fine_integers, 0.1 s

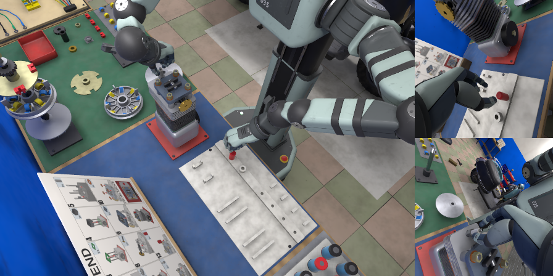R 473 -64 252, -1 0 -100, -90 -43 1, 10, tips 13 24 104, 13 55 105, 6 37 62, -8 34 55. L 388 190 91, 0 0 -100, -87 49 0, 16, tips 13 -20 104, 13 -59 106, 5 -37 63, -8 -34 55. Base. Camera 723 452 880, -31 -37 -88, -80 59 4
47297,-6407,25203,26526,-16776,-113,983,1315,2365,10410,1285,5529,10526,562,3687,6190,-825,3391,5536,38800,18975,9087,15900,-27091,2,1569,1287,-1972,10432,1309,-5936,10560,517,-3666,6276,-805,-3415,5520,0,0,0

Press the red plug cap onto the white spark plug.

47262,-6308,25219,26504,-16809,-101,952,1326,2336,10412,1281,5509,10524,558,3700,6196,-823,3391,5547,38773,19048,9084,15903,-27084,25,1548,1351,-1939,10425,1295,-5937,10560,508,-3645,6342,-803,-3415,5530,-9,6,3
